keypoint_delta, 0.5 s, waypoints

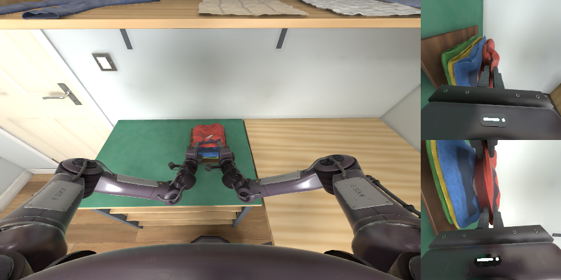R 47 574 447, -20 18 96, 0 -98 19, 8. L -68 573 444, 15 18 97, 0 -98 18, 8. Base. Head 0 50. Camera 1489, 0 77 64, 100 0 0

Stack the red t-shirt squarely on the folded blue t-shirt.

R501508497499499500499508500 L501507497499510499499501500 B500500500
